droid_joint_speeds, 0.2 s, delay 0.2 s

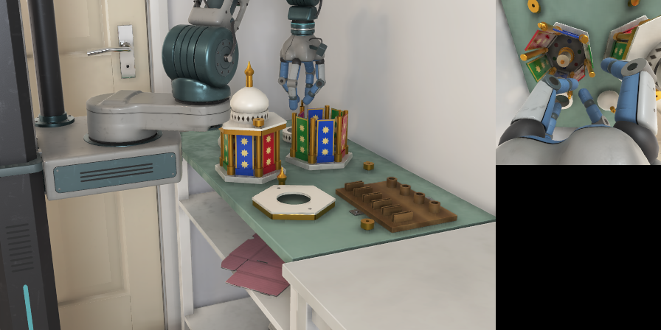R joints 31 -69 33 87 0 60 -99, 549 183 922, 0 0 -100, -73 68 0, 8, tips 0 -13 158, 64 0 158, 0 13 158, -64 0 157. Torso joints 583. Base. Camera -173 -1286 1304, 34 88 -33, 93 -37 -1

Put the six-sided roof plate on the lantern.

[0.00, 0.00, 0.02, 0.00, 0.00, -0.02, -0.01, 0.95, 0.000, 0.000, 0.000, 0.000, 0.000, 0.000, 0.000, 0.000, 0.000, 0.000, 0.000, 0.000, 0.000, 0.000, 0.000, 0.00]
